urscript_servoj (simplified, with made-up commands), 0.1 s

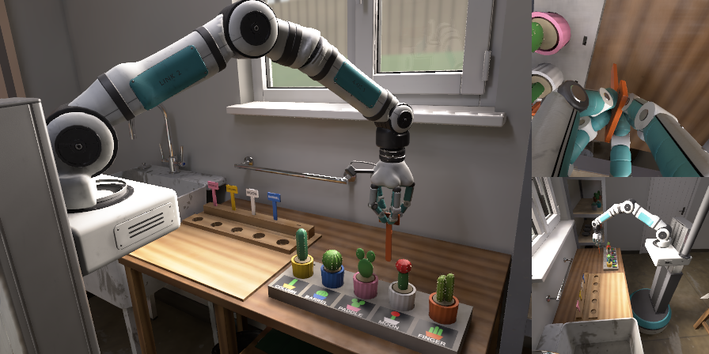R joints 31 57 69 0 54 5, 631 -345 961, 0 1 -100, 81 -59 0, 7, tips 0 -16 146, 7 -2 150, 6 9 148, -5 7 148, -14 -6 146. Torso joints 792. Base. Camera -286 -651 1383, 76 57 -31, 58 -81 -7
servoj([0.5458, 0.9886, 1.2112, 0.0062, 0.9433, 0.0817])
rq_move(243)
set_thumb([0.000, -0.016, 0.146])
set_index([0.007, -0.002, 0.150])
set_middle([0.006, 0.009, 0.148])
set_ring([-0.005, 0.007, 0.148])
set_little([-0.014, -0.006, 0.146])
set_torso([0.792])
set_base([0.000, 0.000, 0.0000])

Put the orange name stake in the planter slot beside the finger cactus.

servoj([0.6191, 1.0259, 1.1463, 0.0014, 0.9699, 0.0119])
rq_move(255)
set_thumb([0.000, -0.005, 0.140])
set_index([-0.012, 0.001, 0.139])
set_middle([-0.005, -0.006, 0.136])
set_ring([0.007, -0.009, 0.135])
set_little([-0.001, 0.003, 0.138])
set_base([0.000, 0.000, -0.0001])
